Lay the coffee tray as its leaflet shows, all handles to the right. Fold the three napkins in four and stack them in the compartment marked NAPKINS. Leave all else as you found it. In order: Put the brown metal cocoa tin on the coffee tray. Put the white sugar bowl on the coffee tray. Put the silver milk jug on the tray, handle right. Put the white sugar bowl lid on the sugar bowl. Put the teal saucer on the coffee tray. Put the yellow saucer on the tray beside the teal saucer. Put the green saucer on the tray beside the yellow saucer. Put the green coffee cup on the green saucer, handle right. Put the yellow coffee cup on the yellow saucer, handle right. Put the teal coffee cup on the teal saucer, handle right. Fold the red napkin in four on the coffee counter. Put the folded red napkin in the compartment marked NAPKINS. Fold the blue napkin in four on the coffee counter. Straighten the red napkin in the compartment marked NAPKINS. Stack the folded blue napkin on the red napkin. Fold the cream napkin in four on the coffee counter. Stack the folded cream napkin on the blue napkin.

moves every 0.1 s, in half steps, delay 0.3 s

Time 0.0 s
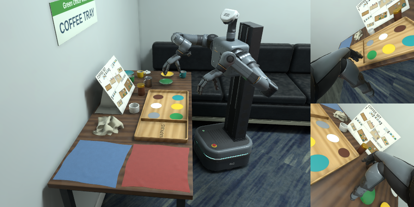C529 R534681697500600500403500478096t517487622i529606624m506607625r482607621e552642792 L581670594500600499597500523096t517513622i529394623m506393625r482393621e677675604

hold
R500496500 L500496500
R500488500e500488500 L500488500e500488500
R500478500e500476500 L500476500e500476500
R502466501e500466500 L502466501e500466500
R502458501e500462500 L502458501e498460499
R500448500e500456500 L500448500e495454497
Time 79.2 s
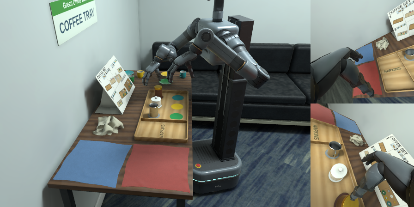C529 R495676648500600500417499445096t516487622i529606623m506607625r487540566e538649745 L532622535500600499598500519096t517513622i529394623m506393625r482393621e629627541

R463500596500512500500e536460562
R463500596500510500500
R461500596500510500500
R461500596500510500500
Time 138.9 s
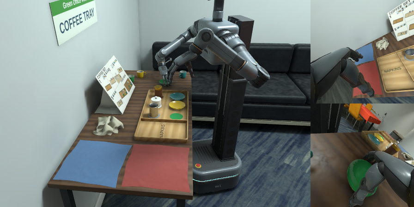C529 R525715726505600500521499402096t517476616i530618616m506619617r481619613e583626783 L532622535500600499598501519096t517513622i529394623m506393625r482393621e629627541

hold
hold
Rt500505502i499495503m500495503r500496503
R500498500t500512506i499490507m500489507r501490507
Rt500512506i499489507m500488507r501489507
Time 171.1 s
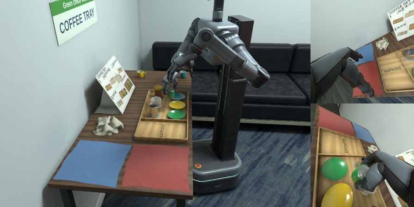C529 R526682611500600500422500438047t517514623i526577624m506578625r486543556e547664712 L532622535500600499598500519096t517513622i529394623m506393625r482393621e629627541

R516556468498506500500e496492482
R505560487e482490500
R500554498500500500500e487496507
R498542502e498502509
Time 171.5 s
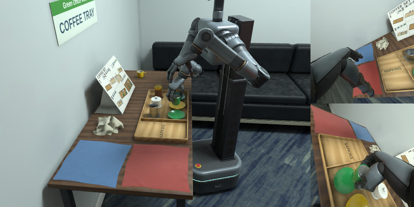C529 R533687596500600500414500449047t517514623i526577624m506578625r486543556e551664696 L532622534500600499598501519096t517513622i529394623m506393625r482393621e629627541

R502528502
R502512502
R500504502
hold
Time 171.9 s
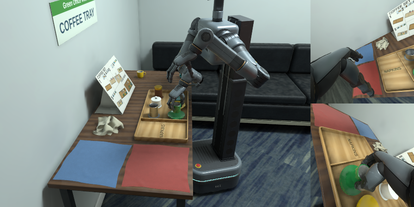C529 R533699594500600500414500450047t517514623i526577624m506578625r486543556e549663696 L532622535500600499598500519096t517513622i529394623m506393625r482393621e629627541

hold
hold
R500502498
R500506498
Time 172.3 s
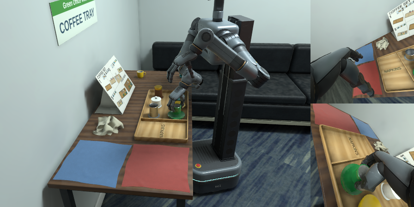C529 R533701594500600500414500450047t517514623i526577624m506578625r486543556e549663697 L532622535500600499598501519096t517513622i529394623m506393625r482393621e629627541

R500508500
R500508500
R500506500
R500504500
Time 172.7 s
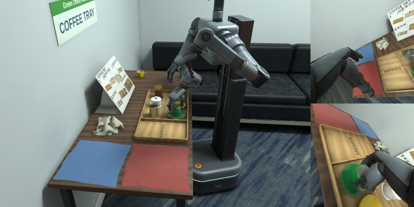C529 R533701594500600500414500450047t517514623i526577624m506578625r486543556e549663697 L532622534500600499598501519096t517513622i529394623m506393625r482393621e629627541

R500506502
R500506502
R500504500
R500504500
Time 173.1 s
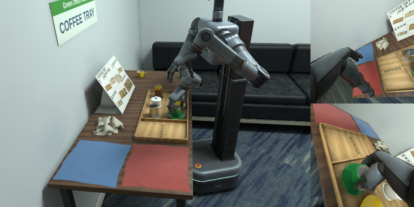C529 R533703594500600500414500450047t517514623i526577624m506578625r486543556e550663697 L532622535500600499598500519096t517513622i529394623m506393625r482393621e629627541

R502504500
R500506500
R500504500
R500504502
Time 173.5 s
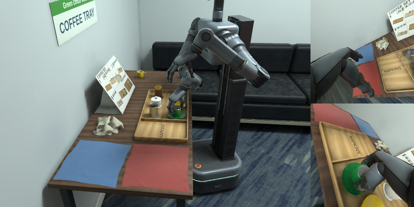C529 R533704594500600500414500450047t517514623i526577624m506578625r486543556e550663697 L532622535500600499598500519096t517513622i529394623m506393625r482393621e629627541

R500506502
R500500500
hold
hold
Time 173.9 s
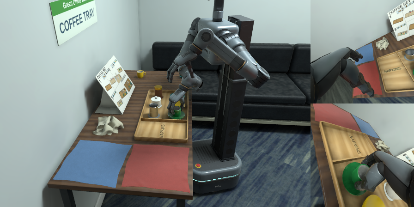C529 R533705594500600500414500449047t517514623i526577624m506578625r486543556e550663697 L532622535500600499598501519096t517513622i529394623m506393625r482393621e629627541

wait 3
Rt501511499i500495500
Rt500504500i500498500m500498500
Rt500499500i500501500m500501500
Rt500499500i500501500m500501500
Rt500499500i500502500m500502500
Rt500498500i500502500m500502500
Rt500495500i501505500m500506500r500500501
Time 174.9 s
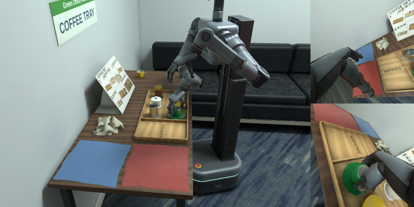C529 R533705594500600500414500450051t517512623i526579625m506579625r486543556e550663697 L532622535500600499598501519096t517513622i529394623m506393625r482393621e629627541

Rt500490500i501510500m500511500r500499505
Rt500492500i501510500
Rr500499505
Rt500499500r500499505
Rr500499505
hold
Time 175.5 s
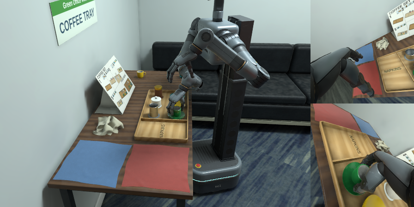C529 R533705594500600500414500450069t516503624i527589625m506589625r487542560e550663697 L532622535500600499598500519096t517513622i529394623m506393625r482393621e629627541

Rr500499502
hold
hold
R500486502t500495500i500505500m500505500
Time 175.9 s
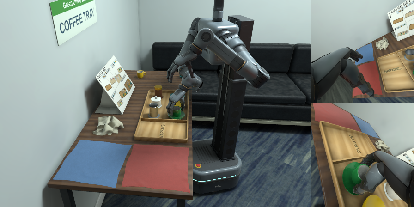C529 R533705594500600500414500450072t516502624i528591625m506591625r487541566e550663697 L532622535500600499598500519096t517513622i529394623m506393625r482393621e629627541

R500472502t500494500i501506500m500506500
R500458500
R500448500
R498436502m500501500
R496428509
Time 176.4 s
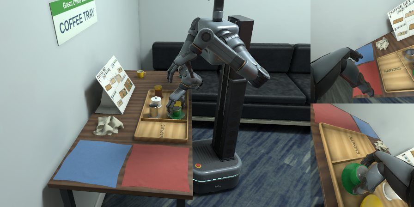C529 R533702594500600500414500450080t516498624i528595625m506595625r487540567e550663697 L532622535500600499598500519096t517513622i529394623m506393625r482393621e629627541

R486432532500498500500e481494516
R477446558500494500500e477498544
R469470576500492500500e482502569
R465488585500492500500e487504584
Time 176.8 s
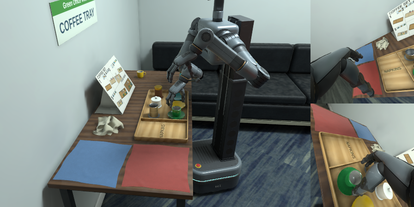C529 R533689595500600500414500450084t516496624i528597625m506597625r487540567e549662696 L532622534500600499598500519096t517513622i529394623m506393625r482393621e629627541

R464496589502490500500
R463498587502490500500
R463498587500492500500
R463498587500492500500
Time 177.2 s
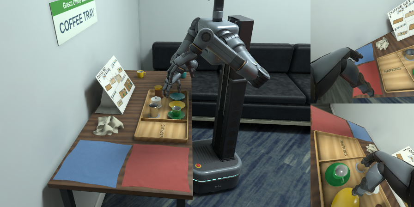C529 R527681610500600499416500445084t516496624i528597625m506597625r487540567e544662710 L532622535500600499598501519096t517513622i529394623m506393625r482393621e629627541

R463498587502492500500e508476594
R464500589502492500500e512470594
R463498587500492500500e517466592
R465498587500490500500
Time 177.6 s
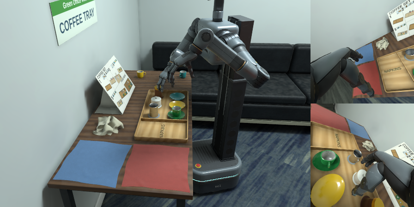C529 R519680630500600499421500439084t516496624i528597625m506597625r487540567e545661731 L532622534500600499598501519096t517513622i529394623m506393625r482393621e629627541

R465498587500490500500
R463498587500492500500
R463498587502492500500
R466498589502492500500
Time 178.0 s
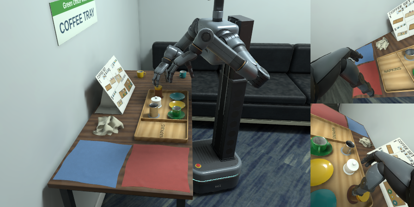C529 R511680649500600499425500434084t516496624i528597625m506597625r487540567e549653751 L532622535500600499598500519096t517513622i529394623m506393625r482393621e629627541

R466500589500492500500
R466500589500490500500
R466500589500490500500
R466500589500490500500
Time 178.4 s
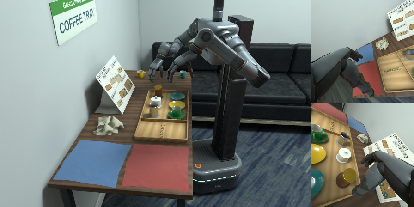C529 R503679669500600500430500429084t516496624i528597625m506597625r487540567e556641769 L532622535500600499598501519096t517513622i529394623m506393625r482393621e629627541

R466500589500490500500
R468500589500490500500
R468502589502490500500
R468502591502488500500
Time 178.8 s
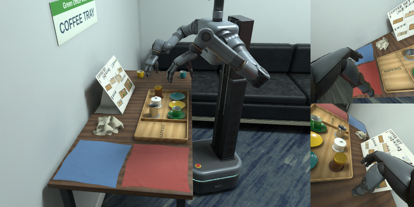C529 R495679688500600499436500423084t516496624i528597625m506597625r487540567e563623780 L532622535500600499598501519096t517513622i529394623m506393625r482393621e629627541

R468502591500488500500
R470502588500490500500
R470500588500490500500
R470500590500488498500
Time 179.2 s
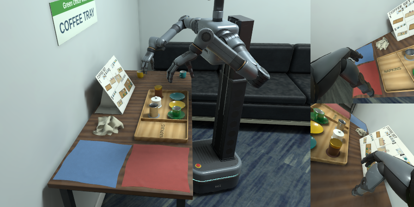C529 R488679708500600500443500418084t516496624i528597625m506597625r487540567e566605785 L532622535500600499598501519096t517513622i529394623m506393625r482393621e629627541

R470502588500488498500
R470502588502488500500
R470502588502488500500
R469506586500490500500e487532495
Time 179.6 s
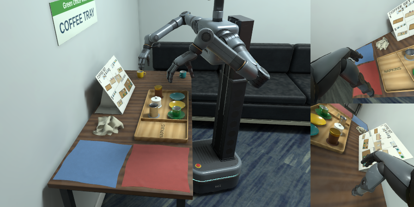C529 R481679728500600499449499414084t516496624i528597625m506597625r487540567e567600785 L532622535500600499598501519096t517513622i529394623m506393625r482393621e629627541

R473520573500492500500
R477534558502494500500
R486544538502496500500
R490544521
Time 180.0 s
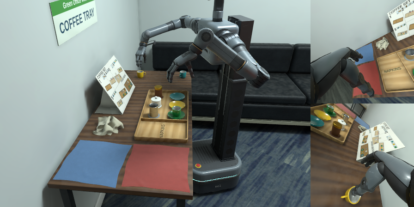C529 R474680748500600499457499410084t516496624i528597625m506597625r487540567e566607784 L532622535500600499598501519096t517513622i529394623m506393625r482393621e629627541

R494536511
R498526509
R499514504
hold
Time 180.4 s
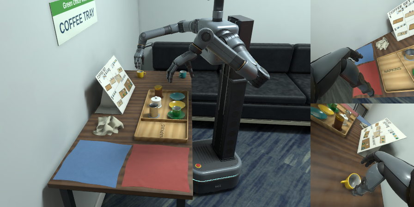C529 R470689757500600499460499408084t516496624i528597625m506597625r487540567e562616782 L532622535500600499598501519096t517513622i529394623m506393625r482393621e629627541

hold
hold
R500510502
R500522502
R500534500
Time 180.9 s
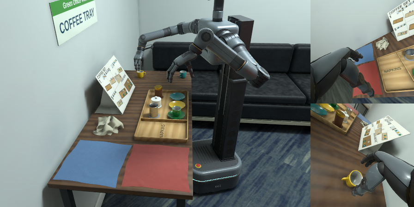C529 R470692758500600500460500408084t516496624i528597625m506597625r487540567e561619781 L532622535500600499598501519096t517513622i529394623m506393625r482393621e629627541

R498540500
R500542500
R500540498
R500532500
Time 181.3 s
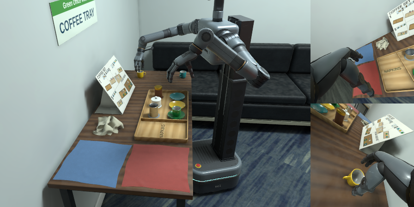C529 R470697758500600500460500409084t516496624i528597625m506597625r487540567e560621780 L532622535500600499598501519096t517513622i529394623m506393625r482393621e629627541

R500524500
R500512500
hold
hold
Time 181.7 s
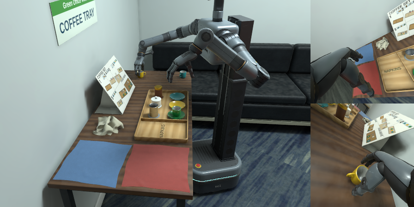C529 R470705758500600500460500408084t516496624i528597625m506597625r487540567e559627778 L532622535500600499598501519096t517513622i529394623m506393625r482393621e629627541

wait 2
Rt501505500i500495500m500495500
hold
Rt500505500i500495500m500495500
Rt500505500i500495500m500495500
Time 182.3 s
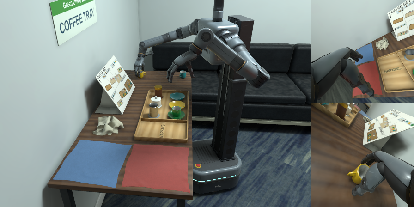C529 R470707758500600500460500409084t516496624i528597625m506597625r487540567e559628777 L532622535500600499598501519096t517513622i529394623m506393625r482393621e629627541

Rt500505500i500495500m500495500
Rt500505500i500495500m500495500
Rt500505500i500495500m500495500
Rt500505500i500495500m500495500
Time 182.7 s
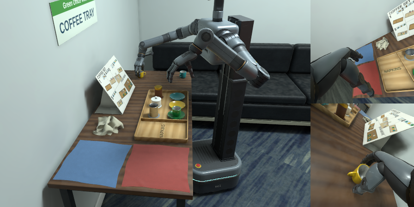C529 R470707758500600500460500409072t517502624i528591625m506591625r487540567e559628777 L532622535500600499598500519096t517513622i529394623m506393625r482393621e629627541

Rt500504500i500495500m500495500
Rt500504500i500495500m500495500
Rt500504500i500495500m500495500
Rt500504500i500495500m500495500
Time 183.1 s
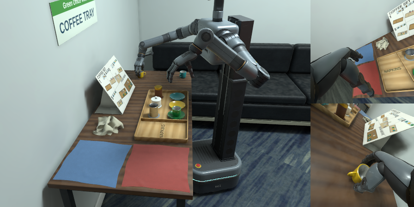C529 R470707758500600500460500409059t517508624i527584625m506584625r487540567e559628777 L532622535500600499598500519096t517513622i529394623m506393625r482393621e629627541

Rt500504500i500495500m500498500
Rt500501500i500499500
Rt500506500i500498500m500497499r500500499
Rt501511499i500496499m500495498r500500497
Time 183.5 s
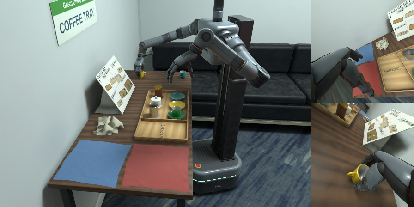C529 R470707758500600500460500409050t517512624i526578625m506579625r487540567e559628777 L532622535500600499598500519096t517513622i529394623m506393625r482393621e629627541

Rt501514498i500494499m500493498
Rr500500497
Rt501514499i499493500m500492499r500500497
Rr500500497
Rr500500497
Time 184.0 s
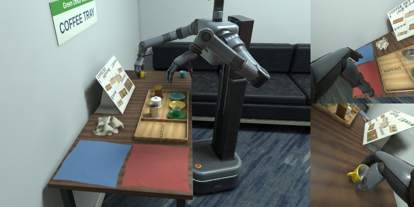C529 R470707758500600500460500409047t517514623i526577624m506578624r487540564e559628777 L532622535500600499598500519096t517513622i529394623m506393625r482393621e629627541

hold
Rt501514498i500494499r500501497
R500494500
R500482500
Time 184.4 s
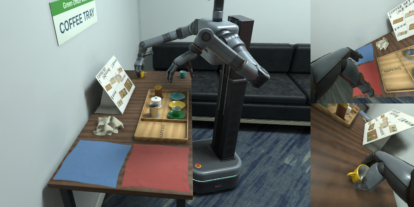C529 R470707758500600500460500409047t517513624i526577625m506578625r487540560e559628777 L532622535500600499598501519096t517513622i529394623m506393625r482393621e629627541

R500466500r500501498e504474511
R502452500
R502440500
R502428500
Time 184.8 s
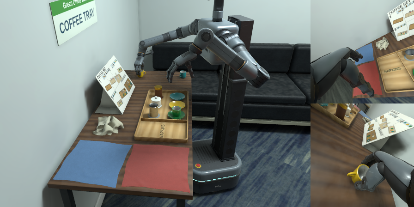C529 R470704758500600500460500409047t517514624i526577625m506578625r487541558e559627778 L532622535500600499598500519096t517513622i529394623m506393625r482393621e629627541

R504422491500498500500
R513426475500494500500
R523440454500490500500
R532462438500482500500e510464508
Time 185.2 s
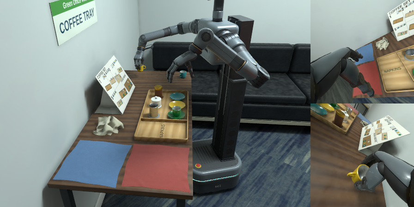C529 R470690758500600500460500409047t517514624i526577625m506578625r487542556e561619781 L532622535500600499598500519096t517513622i529394623m506393625r482393621e629627541

R538482429500478498500e507478505
R539492424500478498500e502488502
R539496424500478500500e502490502
R539496424500478500500
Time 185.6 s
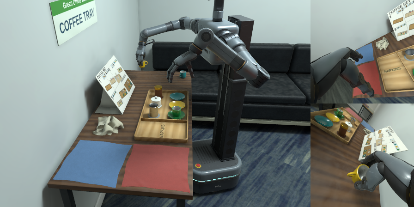C529 R476679747499600500470500405047t517514624i526577625m506578625r487542556e564609784 L532622535500600499598500519096t517513622i529394623m506393625r482393621e629627541

R541496424498478498500
R539496422498480500500
R539496422500480500500
R539496422500478500500
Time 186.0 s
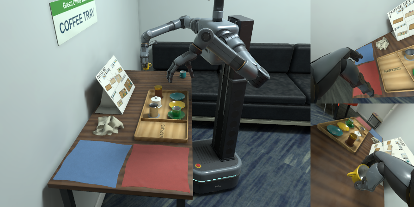C529 R484678730500600501486501401047t517514624i526577625m506578625r487542556e565607784 L532622535500600499598500519096t517513622i529394623m506393625r482393621e629627541

R541496424500478500500
R541496424498480500500
R539496422498480500500
R539498422500478498500
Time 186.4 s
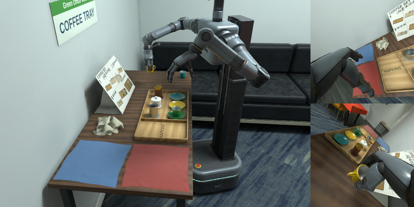C529 R493678713500600501502501400047t517514624i526577625m506578625r487542556e563610783 L532622535500600499598500519096t517513622i529394623m506393625r482393621e629627541

R539500424500478498500e467530480
R539500424500478500500
R539502422498478500500
R541502422498478500500
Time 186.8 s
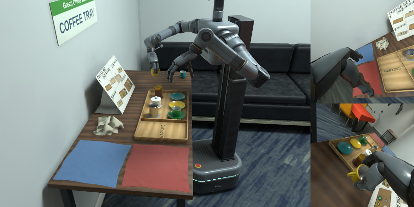C529 R502677696500600501518501402047t517514624i526577625m506578625r487542556e558616781 L532622535500600499598501519096t517513622i529394623m506393625r482393621e629627541

R541502422500478500500
R539504424500476500500
R537506425498476500500
R539506422498478500500
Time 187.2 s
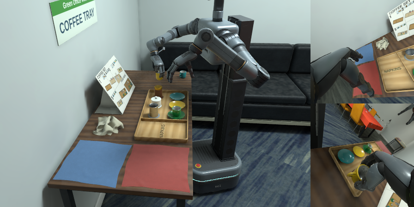C529 R511678679500600501535501406047t517514624i526577625m506578625r487542556e550624774 L532622535500600499598500519096t517513622i529394623m506393625r482393621e629627541

R539506424500478500500
R539506424500478500500
R539506422500478500500
R539506422498476500500
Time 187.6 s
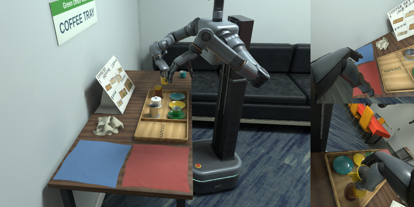C529 R520680661500600500551500414047t517514624i526577625m506578625r487542556e541633763 L532622535500600499598500519096t517513622i529394623m506393625r482393621e629627541

R541506424498476500500
R539506424500478500500
R538512427500478500500
R538520429498476500500
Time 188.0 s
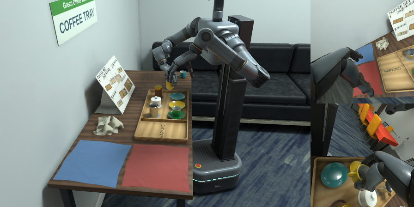C529 R528681644500600501566501425047t517514624i526577625m506578625r487542556e532640748 L532622535500600499598500519096t517513622i529394623m506393625r482393621e629627541

R529536445498480500500
R516554468
R508562488
R504558499
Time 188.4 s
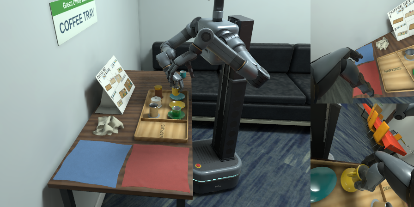C529 R536685628500600501578501437047t517514624i526577625m506578625r487542556e526644730 L532622534500600499598500519096t517513622i529394623m506393625r482393621e629627541

R500546502
R498532500
R500520500
R500508500
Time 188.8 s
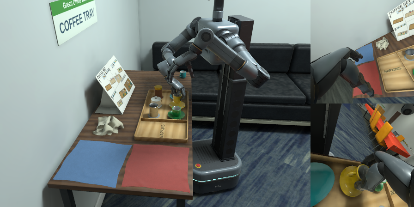C529 R538698626500600501579501439047t517514624i526577625m506578625r487542556e528648725 L532622535500600499598500519096t517513622i529394623m506393625r482393621e629627541

hold
hold
hold
R500500500
